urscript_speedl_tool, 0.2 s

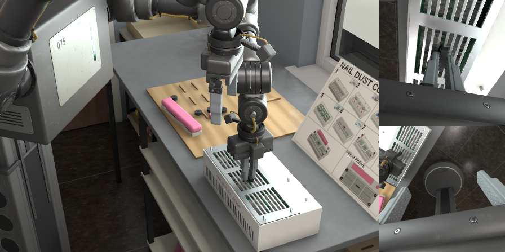R 63 554 942, 0 100 0, -31 0 -95, 110. L 144 878 1126, 0 100 0, 93 0 37, 12. Base. Camera 988, -1 54 84, 100 1 0

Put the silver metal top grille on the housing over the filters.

speedl(in_tool([0.000, 0.000, 0.000, 0.00, 0.00, 0.00]), a=5) # right
rq_move(0) # right
speedl(in_tool([-0.001, 0.001, 0.002, 0.00, 0.04, 0.00]), a=5) # left
rq_move(173) # left
set_base([0.000, 0.000, 0.00])
